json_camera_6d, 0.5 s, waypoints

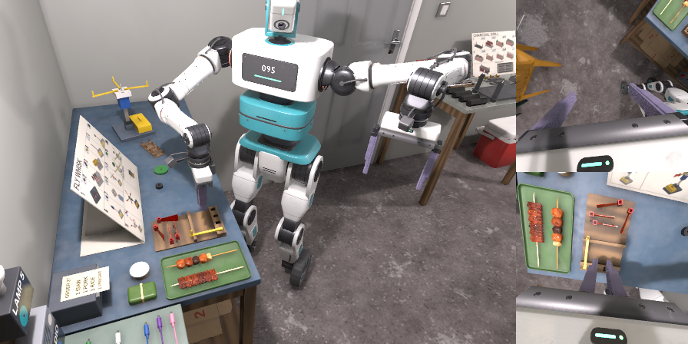R -182 103 1116, -5 79 61, -35 -59 73, 20. L 359 10 917, -5 80 60, -89 -30 33, 128. Base. Camera 871, 5 -79 -60
{"right": {"position": [-0.182, 0.103, 1.116], "rotation": [-0.934, 0.181, -0.308, -0.354, -0.589, 0.727], "gripper": 0.020}, "left": {"position": [0.359, 0.010, 0.917], "rotation": [-0.448, 0.524, -0.725, -0.893, -0.303, 0.332], "gripper": 0.128}, "base": [0.000, 0.000, 0.000]}

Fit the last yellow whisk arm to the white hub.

{"right": {"position": [-0.150, 0.159, 1.109], "rotation": [-0.939, 0.173, -0.299, -0.342, -0.585, 0.736], "gripper": 0.020}, "left": {"position": [0.358, 0.011, 0.917], "rotation": [-0.447, 0.524, -0.725, -0.893, -0.305, 0.331], "gripper": 0.128}, "base": [0.000, 0.000, 0.000]}
